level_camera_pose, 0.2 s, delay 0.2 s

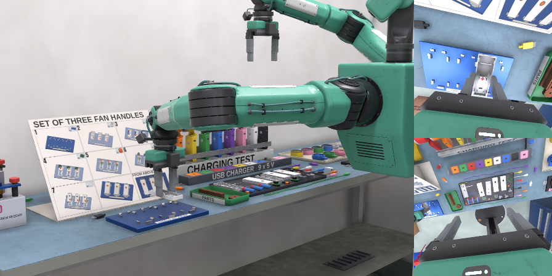R 188 20 1947, 0 100 0, 73 0 68, 110. L -116 391 1578, 0 100 0, 73 0 68, 37. Base. Camera 1255, 0 15 99, 100 0 0
R547505737500600500573500568110 L471598644500600500573500568037 B500500500

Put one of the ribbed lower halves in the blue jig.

L458598626500600500573500568033
